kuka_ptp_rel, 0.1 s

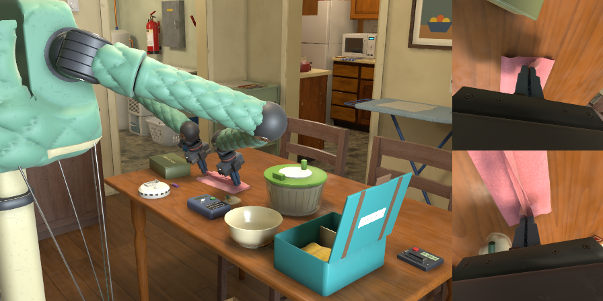R joints 66 38 -100 103 -138 65 -10, 745 -110 40, 36 1 -93, 93 0 36, 2. L joints 75 35 -113 103 45 -60 -3, 739 107 39, 36 0 -93, 93 -1 36, 3. Torso joints 818. Base. Camera -451 -1499 720, 61 74 -28, 77 -64 -1

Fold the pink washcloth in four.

R: PTP_REL {A1 0.86, A2 -0.35, A3 0.38, A4 -0.53, A5 2.24, A6 0.69, A7 -1.37}
R: GRIP(3.0)
L: PTP_REL {A1 0.96, A2 -0.20, A3 0.24, A4 -0.70, A5 3.16, A6 -0.24, A7 -2.40}
L: GRIP(3.3)
